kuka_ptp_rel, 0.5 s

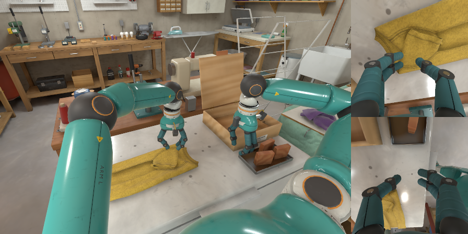R joints 128 102 -72 130 -62 98 59, 367 -287 976, 0 0 -100, -100 1 0, 35, tips 0 -27 145, 12 25 146, -12 25 147. L joints 152 23 -114 68 -43 74 133, 522 -92 928, 0 0 -100, 30 95 0, 25, tips 0 22 145, 12 -21 146, -12 -21 146. Torso joints 355. Base. Camera -8 133 1424, 77 -35 -53, -41 -91 0

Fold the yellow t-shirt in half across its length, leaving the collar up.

R: PTP_REL {A1 0.02, A2 -0.06, A3 -0.03, A4 -0.03, A5 -0.01, A6 0.00, A7 0.03}
L: PTP_REL {A1 -1.63, A2 -8.48, A3 -1.33, A4 -8.71, A5 2.67, A6 -0.16, A7 12.81}
L: GRIP(25.5)
